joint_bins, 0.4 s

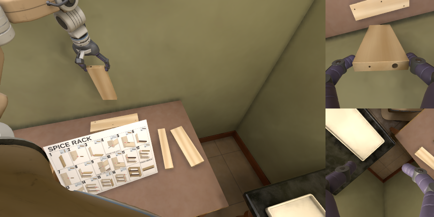R joints 140 35 -110 113 -84 40 74, 332 -256 573, 0 0 -100, 0 100 0, 70, tips 0 -44 146, 0 43 147. L joints 112 61 -117 63 -76 3 35, 444 605 426, 20 16 -97, -55 83 2, 72, tips 0 46 146, 0 -43 146. Torso joints 740. Base. Camera 84 43 828, 57 35 -74, 52 -86 0

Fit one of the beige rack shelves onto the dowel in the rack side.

128 128 129 129 128 128 129 142 128 128 128 128 128 128 128 129 128 130 128 127 128 116 128 128 128 128 128 128 128 116 128 150
